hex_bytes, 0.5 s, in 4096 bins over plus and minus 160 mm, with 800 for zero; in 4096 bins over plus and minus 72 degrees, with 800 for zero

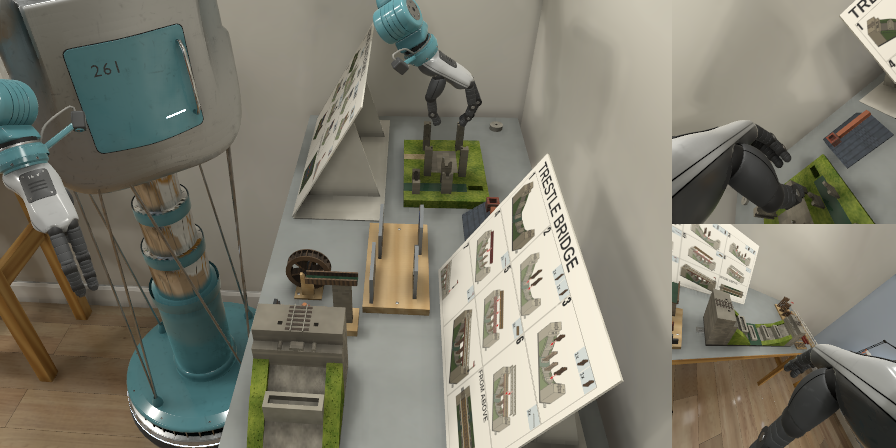R -379 530 591, 0 100 0, 51 0 -86, 96, tips 15 -12 123, 21 106 124, 4 106 125. L 198 573 1013, 0 100 0, -100 0 2, 35, tips 16 -23 124, 21 -72 125, 4 -75 125. Base. Camera 768, -3 63 77, 100 4 0

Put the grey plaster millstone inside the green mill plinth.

8008008008008008000008008008008008008008008008002315629C47F88086B88A9800800800800800800800800800800800800
